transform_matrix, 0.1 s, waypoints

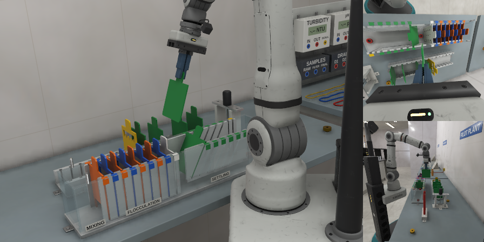R 316 -282 1116, 26 22 -94, 72 61 34, 3. Base. Camera 138 931 1422, 14 -93 -35, -99 -13 -7
matrix: -0.649 0.715 0.259 0.316 0.761 0.610 0.221 -0.282 0.000 0.340 -0.940 1.116; gripper: 0.003
base: 0.000 0.000 0.000

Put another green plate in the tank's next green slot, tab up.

matrix: -0.649 0.696 0.307 0.212 0.760 0.588 0.276 -0.293 0.011 0.413 -0.911 1.105; gripper: 0.000
base: 0.001 0.000 -0.001
